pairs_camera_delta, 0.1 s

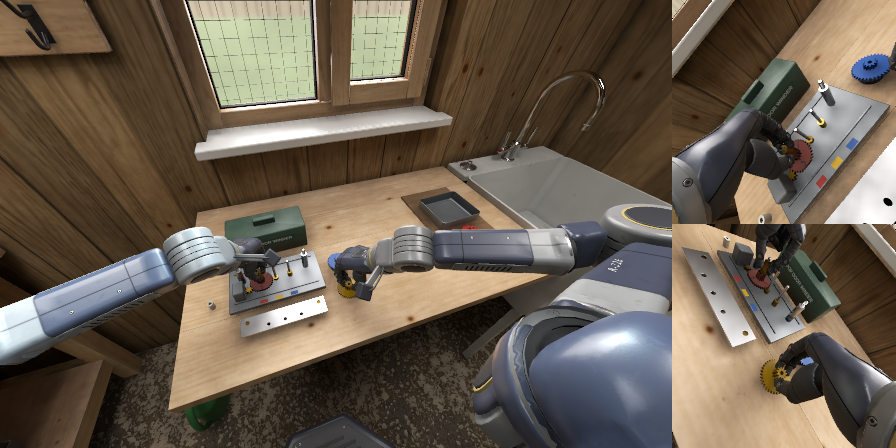R 36 151 592, 0 73 69, -76 -45 47, 8, tips 15 36 123, 23 61 125, 6 58 125, -10 43 56, -22 42 51. L -192 119 576, 0 72 69, -2 69 -72, 5, tips 15 -35 124, 24 -55 125, 6 -54 125, -10 -40 61, -21 -40 55. Base. Head -18 43. Camera 540, 0 -72 -69

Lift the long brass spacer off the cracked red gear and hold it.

R: position x=+0 y=+0 z=+0 grip=-8 thumb thumb_x=+2 thumb_y=+9 thumb_z=-3 index index_x=-1 index_y=-7 index_z=-2 middle middle_x=+0 middle_y=-2 middle_z=-1 ring ring_x=+0 ring_y=-1 ring_z=+0 little little_x=+0 little_y=+0 little_z=+0 | L: position x=+0 y=-1 z=-1 grip=-5 thumb thumb_x=+1 thumb_y=-7 thumb_z=-2 index index_x=-1 index_y=+5 index_z=-2 middle middle_x=+0 middle_y=+3 middle_z=-1 ring ring_x=+0 ring_y=+0 ring_z=-2 little little_x=+0 little_y=+0 little_z=-2
